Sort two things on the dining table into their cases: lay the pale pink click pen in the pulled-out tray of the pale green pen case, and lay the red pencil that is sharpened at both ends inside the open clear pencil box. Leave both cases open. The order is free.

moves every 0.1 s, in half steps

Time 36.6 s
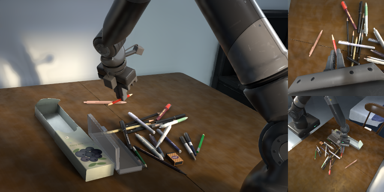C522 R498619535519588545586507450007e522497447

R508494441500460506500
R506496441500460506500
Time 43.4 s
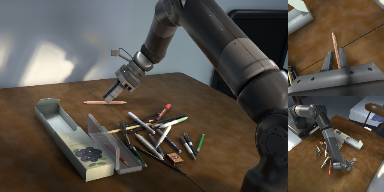C522 R483635564439577482473500596021e531534492

R493508498
hold
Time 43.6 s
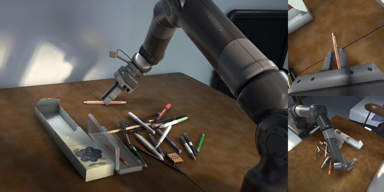C522 R482636564439577482472500596021e530534492

R500500500
R500498500500500500496
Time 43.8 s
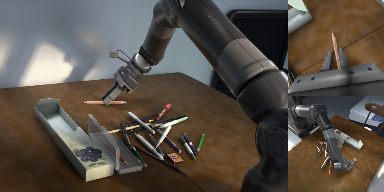C522 R482636564439577482472500596021e530534492

hold
R500500500500500500496
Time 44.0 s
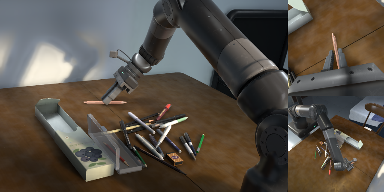C522 R482636564439577482472500596017e530534492

R500500500
R500500500500500500497
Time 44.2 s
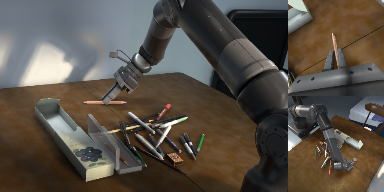C522 R482636564439577482472500596013e530534492

hold
R500500500500500500497
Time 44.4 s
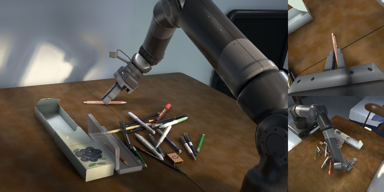C522 R482636564439577482472500596009e530534492

hold
hold
hold
